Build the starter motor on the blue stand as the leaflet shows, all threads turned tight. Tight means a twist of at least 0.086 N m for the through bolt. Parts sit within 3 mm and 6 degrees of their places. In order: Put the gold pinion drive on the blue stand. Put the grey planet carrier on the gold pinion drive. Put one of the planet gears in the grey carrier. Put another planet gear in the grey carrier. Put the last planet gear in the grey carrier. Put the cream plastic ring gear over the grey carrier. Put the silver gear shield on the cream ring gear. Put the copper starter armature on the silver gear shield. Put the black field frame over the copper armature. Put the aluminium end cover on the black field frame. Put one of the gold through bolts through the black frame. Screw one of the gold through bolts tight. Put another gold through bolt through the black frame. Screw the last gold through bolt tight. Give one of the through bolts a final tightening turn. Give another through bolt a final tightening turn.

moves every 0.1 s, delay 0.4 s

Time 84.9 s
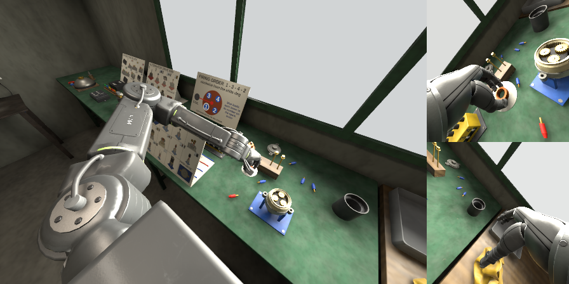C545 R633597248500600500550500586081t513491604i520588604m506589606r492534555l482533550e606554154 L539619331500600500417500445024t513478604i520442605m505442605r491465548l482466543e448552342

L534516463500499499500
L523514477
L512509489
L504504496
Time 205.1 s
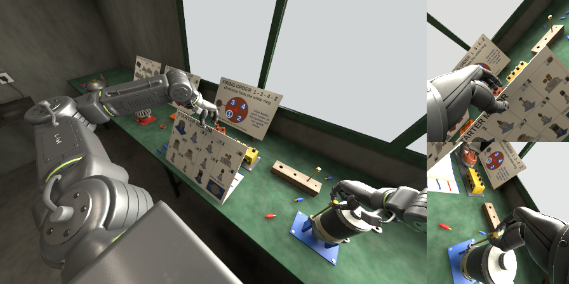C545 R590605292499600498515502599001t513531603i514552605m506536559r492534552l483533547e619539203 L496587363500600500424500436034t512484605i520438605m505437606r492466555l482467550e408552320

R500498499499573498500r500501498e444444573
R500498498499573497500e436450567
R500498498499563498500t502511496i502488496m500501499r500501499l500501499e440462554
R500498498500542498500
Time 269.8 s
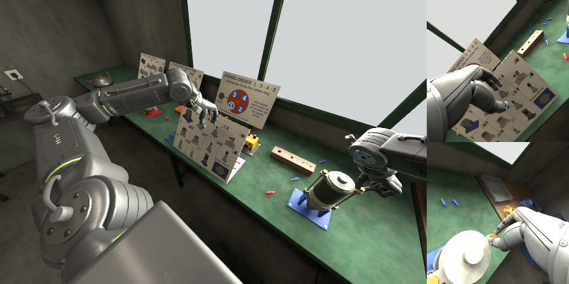C545 R617604302500600500597500476003t515528604i513549606m505538553r492535548l482534543e602526239 L496586363500600500424500436034t512484605i520438605m505437606r492466555l482467550e408552320

R499499498499489501500t501500500i500499500r500499500l500499500e498492497
R499499498499470500500t500499500i500501500
R499499498500450500500t500498500i500501500
R499500498500435501500t500497500i500501499e534513447
R499500498500429501500t500497500i500502500e542531434
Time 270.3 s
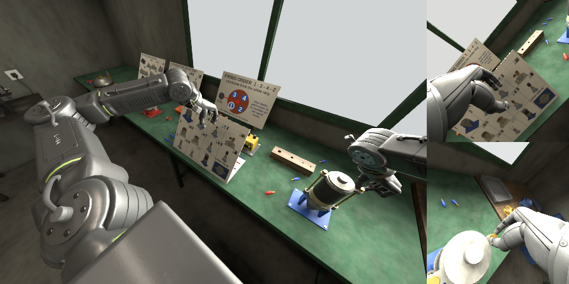C545 R617604302500600501597500476003t514528604i513549606m505538553r492536547l482535543e602526240 L495586363500600500424500436034t512484605i520438605m505437606r492466555l482467550e408552320

R500499498500427501500t500497500i500503499
R501499498501427500500e528534442
R501499498501429500500t500499500
R500499498502432500500t499500500m500498503r500500503l501499503
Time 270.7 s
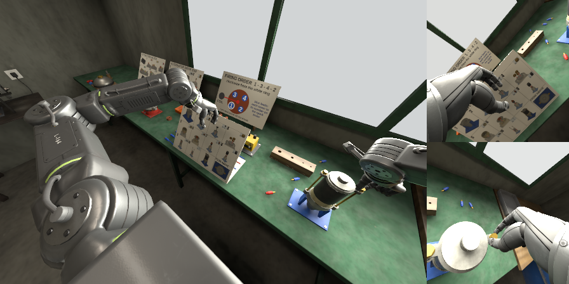C545 R617604302500600500598500520006t514527604i513553606m505538553r492535547l481534543e607524231 L496586363500600500424500436034t512484605i520438605m505437606r492466555l482467550e409552320

R501499498502435501500t499500500m500500505r500499503
R502498500502437501500m500500505r500499506l501499505e508538490
R502498500502445501500m500500503
R501498500503462501500t499500500m500500502l500500503
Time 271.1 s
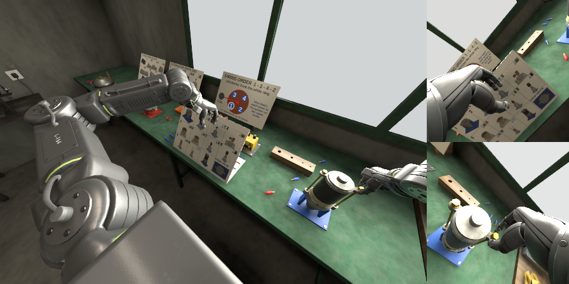C545 R616604303499600498553502585010t514524604i513555605m505538553r492535547l481534543e616534213 L496586363500600500424500436034t512484605i520438605m505437606r492466555l482467550e408552321

Rm500500502r500500502
Rl500500501
Rm500500502
Ri500500501
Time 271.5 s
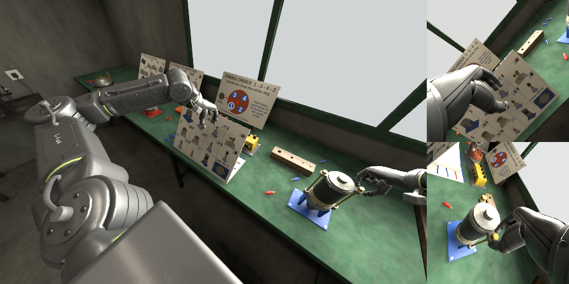C545 R617604303501600498486502599010t513524604i513556605m505537558r492533553l482533548e619543208 L496586363500600500424500436034t512484605i520438605m505437606r492466555l482467550e408552321

Rm500500502
Rt500502500i500499500m500500502r500500501l500500501
Rt500504500i500495500
R500500499500501500500t500504500i500495500
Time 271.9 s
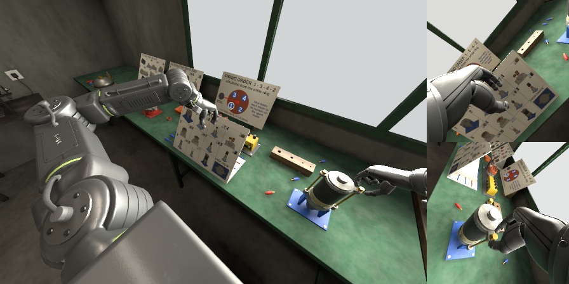C545 R617604303500600500469500595010t513524604i513555605m505537560r492533554l482533549e619547208 L496586363500600500424500436034t512484605i520438605m505437606r492466555l482467550e408552320

R500500498500502500500t500504500i500495500
R500499498500504500500t500504500i501495500
R500499498500507500500t500501500i501497499
R500499498500512500500t500506498i501491497m500500499r500501499l500500499
R500500499500527500500t501510496i502487495m500500497r500500497l501500498
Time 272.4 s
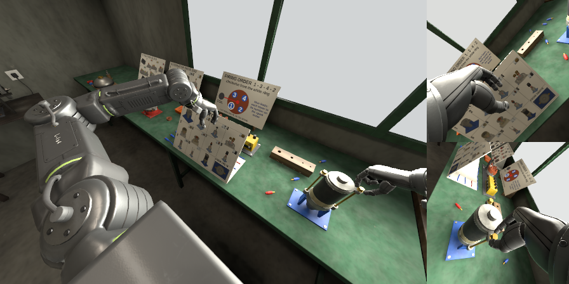C545 R617604303500600500469500595006t513526604i513553605m506537562r492533555l482533550e619547208 L496586363500600500424500436034t512484605i520438605m505437606r492466555l482467550e408552320

R499500498500543500500t501512495i502485494
R499500498500557500500t502511496m500500497l501500498e497481503
R499499498501566500500m500500497r500500498l501500498
R500499499501570500500r500500498
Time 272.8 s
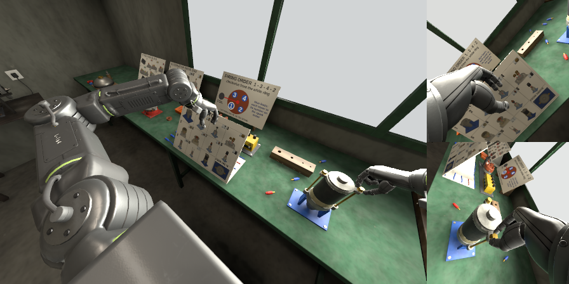C545 R617604302500600500476500597003t513528605i513551606m506537562r492534555l482533550e619546207 L496586363500600500424500436034t512484605i520438605m505437606r492466555l482467550e408552320

R500498499502573499500m500500497r500500498l500500498e490488539
R500499499501573499500e484482551
R499499498500573498500m500500498r500500498l500500498e473469562
R499499498499573498500m500500498r500500498e462462569
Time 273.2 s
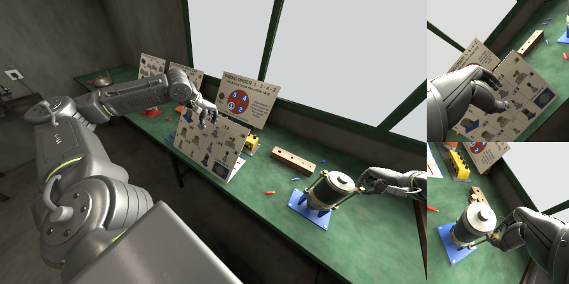C545 R617604302499600498529502596001t512530603i513551605m506537558r492533552l483533547e619541208 L496586363500600500424500436034t512484605i520438605m505437606r492466555l482467550e408552320

R499499498499572498500e452461571
R499498498499557498500m500500498r500501498l500501499e457471557
R499497498499535498500
R499498498500516499500
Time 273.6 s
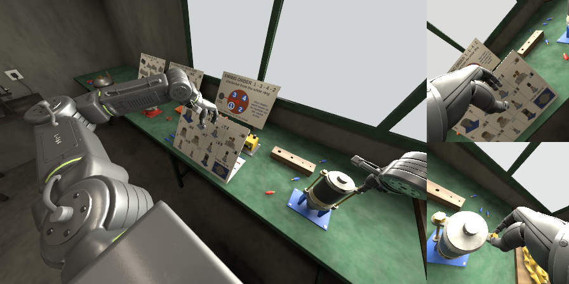C545 R617604303498600500589502545002t513530604i513550605m506537556r492533550l482533545e615535221 L496586363500600500424500436034t512484605i520438605m505437606r492466555l482467550e408552320

hold
Rr499501499l500501499
hold
R499498498499499500500t500507498i501491497r500501500
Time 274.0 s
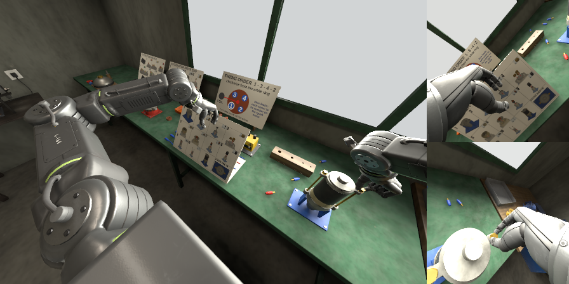C545 R617604302500600500598500481002t513529604i513550605m506537553r492534548l482534544e602525239 L496587363500600500424500436034t512484605i520438605m505437606r492466555l482467550e408552320

R499499498499495500500t500502500i500498500r501500500l500499501
R499499498500486501500t500499500i500501500r501499501l500499501
R500499498500466501500t500499500i500501500e511493478
R500499498500447501500t500498499i500501499e523500461
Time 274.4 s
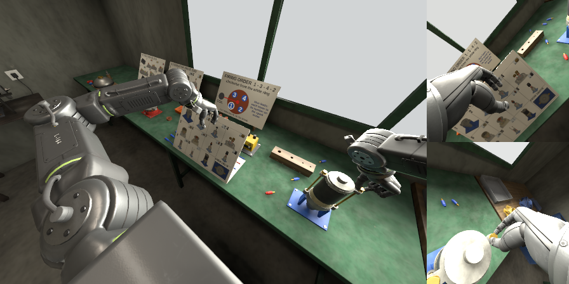C545 R617604302500600501597500476002t513529604i513550605m506537553r492535547l482535543e601525240 L496586363500600500424500436034t512484605i520438605m505437606r492466555l482467550e408552320

R499500498500433501500t500497500i500502500e536517444
R499500498500428501500i500502500e543537433
R500499498501426500500t500499500
R502499497502427500500i500499499
